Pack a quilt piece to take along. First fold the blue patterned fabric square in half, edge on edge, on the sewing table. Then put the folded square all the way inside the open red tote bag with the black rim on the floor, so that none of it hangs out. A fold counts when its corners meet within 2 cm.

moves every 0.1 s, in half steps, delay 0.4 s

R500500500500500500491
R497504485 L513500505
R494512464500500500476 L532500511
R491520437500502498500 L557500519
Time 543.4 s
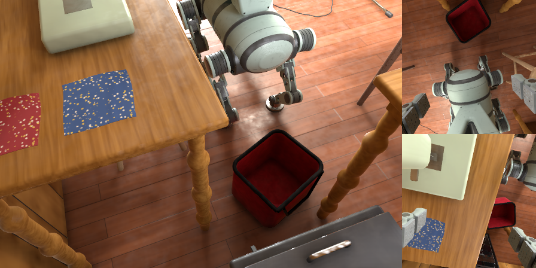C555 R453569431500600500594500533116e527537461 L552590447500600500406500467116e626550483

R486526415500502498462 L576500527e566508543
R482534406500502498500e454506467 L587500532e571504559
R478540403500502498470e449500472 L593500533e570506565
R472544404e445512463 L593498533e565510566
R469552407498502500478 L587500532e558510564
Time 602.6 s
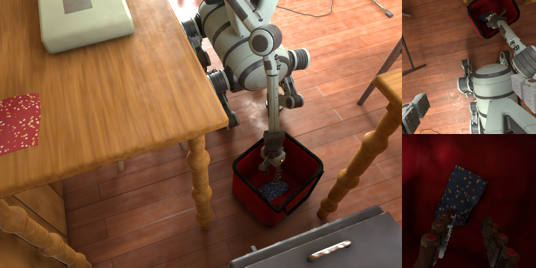C555 R559801408508599487436515575040e542666455 L591614460500600500406500467116e656579509

R498462498e500462502 L500462500e500462498
R500462500e500462500 L500462500e500462498
R500462502e500462500 L500462500e500462500
R500462500e498462500 L500462500e500460500
R500462500e500460500 L500460500e500460500
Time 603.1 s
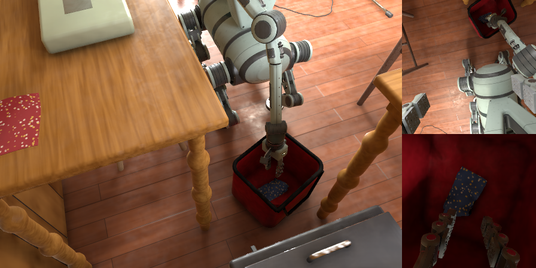C555 R559789408508599487436515575040e543654455 L591602460500600500406500467116e656568509

R500462500e500462500 L500462500e500462500
R500462500e500462502 L500464500e500462500
R500460500e500460500 L500462500e500460500
R500462500e500462502 L500462500e500460500
R500462498e500462502 L500462500e500460500
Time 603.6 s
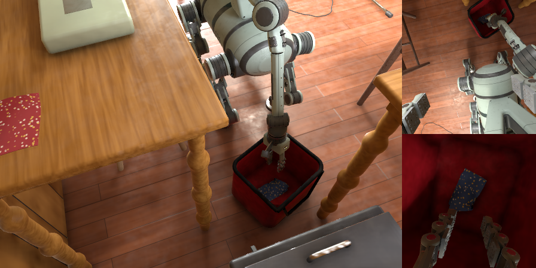C555 R559778408508599487436515575040e543643455 L592591460500600500406500467116e656557509

R500462500e500462500 L500460500e500462500
R500462500e500460500 L500462500e500462498
R500460500e500460500 L500462500e500460498
R500458500e500458500 L500460500e500458500
R500460500e500460500 L500458500e500458500
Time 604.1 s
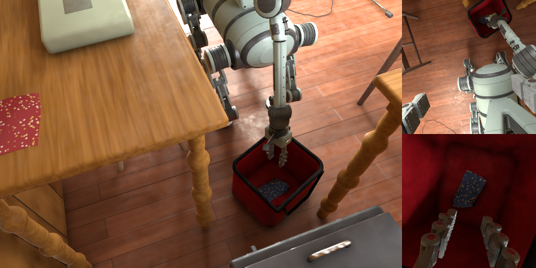C555 R559767408508599487436515575040e543632455 L591581460500600500406500467116e656546509

R500462500e500460500 L500460500e500460500
R500466500e498464502 L500464500e500462500
R500470500e495474505 L500472500e502466498
R500482500e492484507 L500482500e504474499
R500492500 L500492500
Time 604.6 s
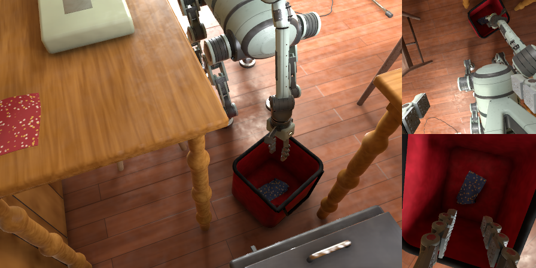C555 R559756408508599487436515575040e543621455 L591569460500600500406500467116e656535509

hold
hold
hold
hold
hold
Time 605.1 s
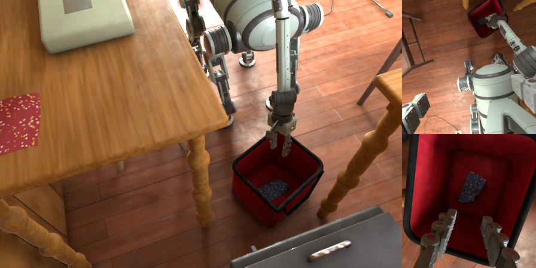C555 R559750408508599487436515575040e541615456 L591563460500600500406500467116e656528509

R500504500 L500504500
R500512500e500512500 L500512500e500510500
R500522500e502520500 L500522500e500522500
R500530500e502528498 L500530500e500532500
R500538498e500538500 L500536500e500538500
R500546500e497548503 L500546500e500544500
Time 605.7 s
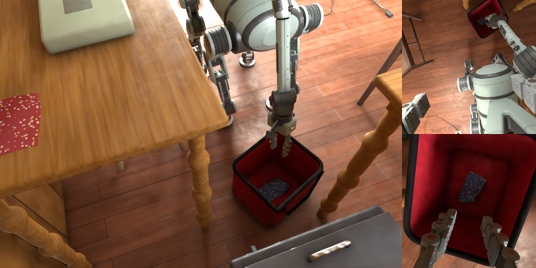C555 R559750408509599487436515575040e541616456 L591563460500600500406500467116e656528509

R500552500e495554505 L500552498e502546498
R500548500e495550503 L500548498e502546498
R500542500e500542500 L500542500e500542500
R500540498e502538498 L500538502e500540502
R500544500e500544500 L500542500e500544500
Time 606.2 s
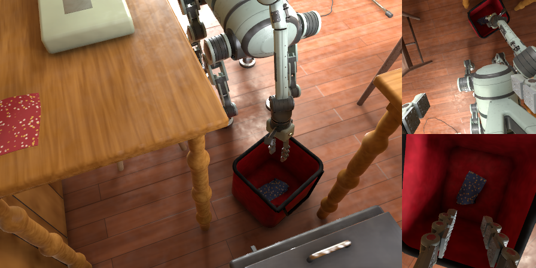C555 R559760408508599487436515575040e541625456 L591573460500600500406500467116e656537509

R500544500e500544502 L500544500e500544500
R500540500e502540500 L500542500e500542500
R500540500e500540500 L500540500e500540500
R500540500e500538498 L500538500e500540500
R500540500e500540498 L500540500e500542500
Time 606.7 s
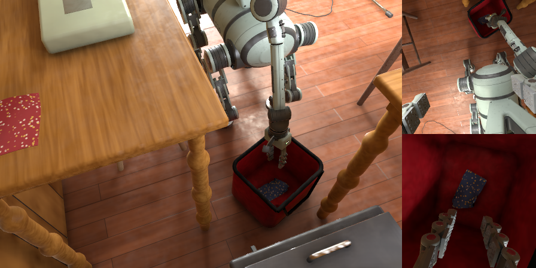C555 R559772408508599487436515575040e540639457 L591585460500600500406500467116e657549509

R500540498e500540500 L500542500e500540500
R500542500e500542502 L500542500e500540500
R500542500e500542500 L500540500e500542500
R500540500e502538498 L500540500e500542500
R500540500e502540498 L500540500e500542500
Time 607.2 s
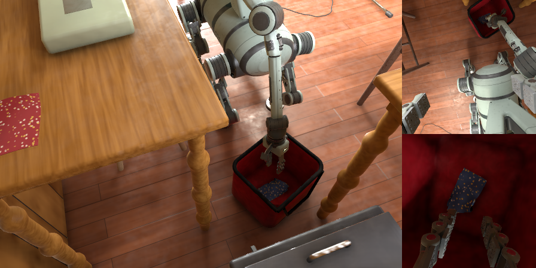C555 R559784408508599487436515575040e540650457 L591597460500600500406500467116e657561509

R500542500e500540500 L500540500e500540500
R500542500e500542500 L500542500e500540500
R500542500e500542500 L500542500e500542500
R500540500e502538498 L500540500e500542500
R500534500e505530495 L500534500e498540500
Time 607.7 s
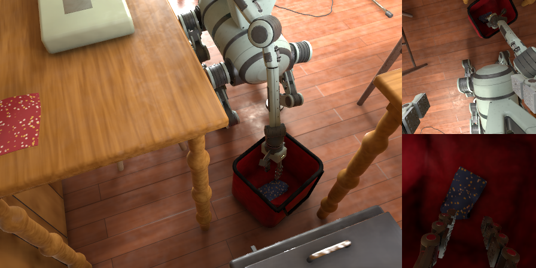C555 R559795408508599487436515575040e541661457 L591609460500600500406500467116e657573509

R500526500e508520493 L500526500e498532500
R502516500e505514497 L500516500e498520500
hold
hold
hold
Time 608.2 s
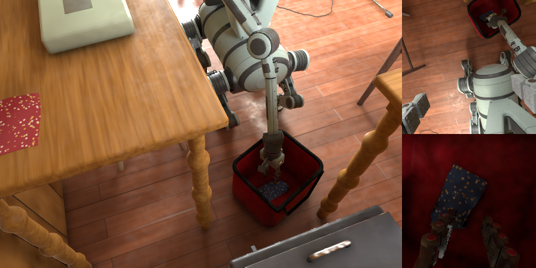C555 R559806408508599487436515575040e541672456 L591620460500600500406500467116e656584509

hold
hold
R499510494500514500496
R501518488502526498493
R501520488504528499500
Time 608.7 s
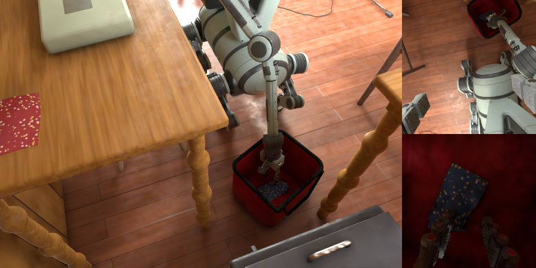C555 R559808408508599487436515575040e542674456 L591621460500600500406500467116e656586509

R501520488502524498500
R499522494500514498500
R500524498
R500516500
hold
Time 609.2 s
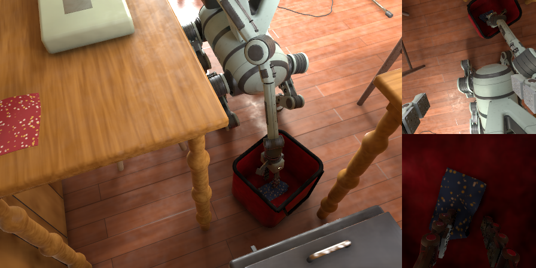C555 R559811406507599488448514584040e538680458 L591622460500600500406500467116e656587509

R500504502
hold
hold
R500504502500500500494
hold
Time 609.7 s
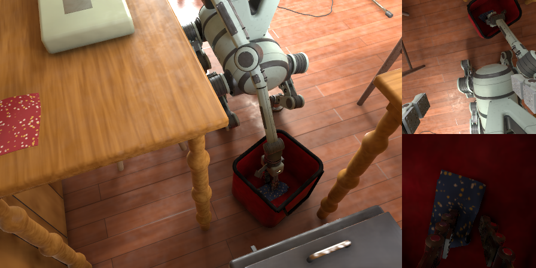C555 R559815405507599488453514587033e531688460 L591621460500600500406500467116e656586509

R500506500
hold
hold
hold
R498504502498500500493
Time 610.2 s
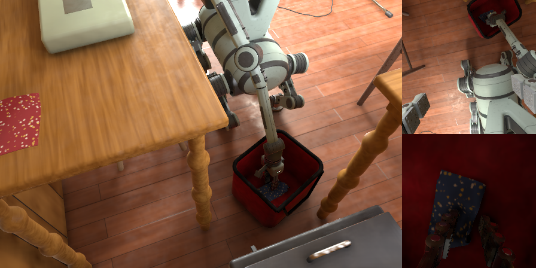C555 R559815405506599488453513587033e531688460 L591622460500600500406500467116e656587509

hold
R500506498498500500490
hold
R498506498
R498506498
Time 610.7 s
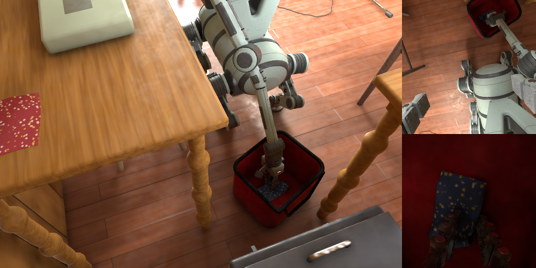C555 R559815405506599488453513587023e530689460 L591622460500600500406500467116e656587509

R498506498500500500493e461524502
R498506500500500500493e469520501
hold
hold
hold
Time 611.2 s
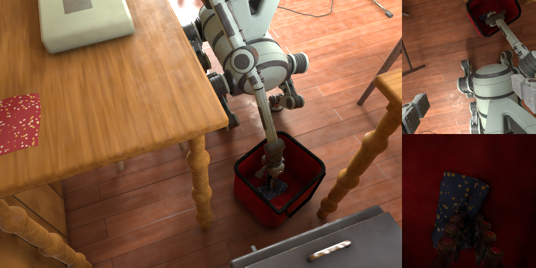C555 R560816404506599488453513587013e527691460 L591621460500600500406500467116e656587509

hold
hold
hold
R495506503500500500500
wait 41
R496502501e508494500
R495490495502498500500
R494474489502494502500
R497458485503492503500
